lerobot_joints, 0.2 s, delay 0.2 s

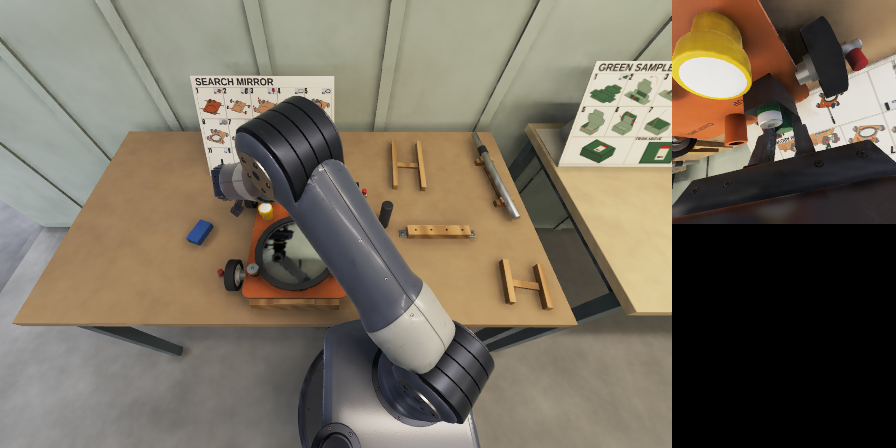R joints -47 55 75 -61 45 105, 567 341 98, 68 -18 -71, 26 97 0, 25. Torso joints 463. Base. Head 0 57. Camera 10 154 716, 54 0 -84, 0 -100 0
{"j1.pos": -47.0, "j2.pos": 54.7, "j3.pos": 74.6, "j4.pos": -61.2, "j5.pos": 45.1, "j6.pos": 105.3, "grip.pos": 22, "t1.pos": 462.9, "forward.pos": 0.0, "left.pos": 0.0, "turn_left.pos": 0.0, "pan.pos": 0.0, "tilt.pos": 57.0}

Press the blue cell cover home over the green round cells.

{"j1.pos": -47.0, "j2.pos": 54.9, "j3.pos": 74.5, "j4.pos": -61.2, "j5.pos": 45.1, "j6.pos": 105.3, "grip.pos": 36, "t1.pos": 462.9, "forward.pos": 0.0, "left.pos": -0.2, "turn_left.pos": 0.0, "pan.pos": -0.1, "tilt.pos": 57.0}
